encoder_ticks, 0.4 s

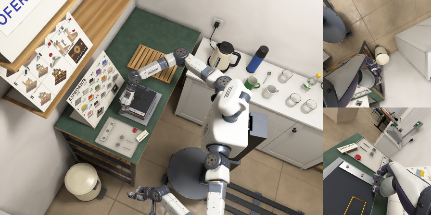R joints 73 41 -89 78 108 -49 -51, 604 -153 89, 2 2 -100, 27 96 2, 15, tips 14 32 123, 24 62 125, 6 63 125, -10 40 63, -21 39 57. L joints 45 95 -70 131 46 -43 -125, 462 402 161, 95 -3 -31, 31 1 95, 10, tips 15 -34 124, 24 -59 125, 7 -60 125, -10 -40 66, -21 -39 59. Torso joints 778. Camera 398 645 1703, -1 -46 -89, -98 -17 10
2883,2520,1037,2937,3278,1492,1472,15,14,32,123,24,62,125,6,63,125,-10,40,63,-21,39,57,2555,3130,1250,3534,2569,1561,631,10,15,-34,124,24,-59,125,7,-60,125,-10,-40,66,-21,-39,59,778

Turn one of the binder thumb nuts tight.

3028,2551,803,3086,3017,1715,2043,1,17,44,120,22,55,123,6,55,122,-10,40,60,-20,40,54,2556,3131,1252,3534,2573,1559,629,10,15,-34,124,24,-59,125,6,-60,125,-10,-40,65,-21,-39,59,777
